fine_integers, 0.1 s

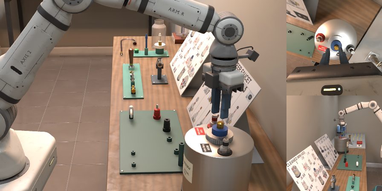R 655 71 1069, 1 -1 -100, 57 -82 1, 26. Camera 546 -947 1556, -8 91 -40, 100 10 1
65459,7059,106919,29925,9312,89,2577

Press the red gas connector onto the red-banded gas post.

63685,11343,107547,29568,10396,93,4106
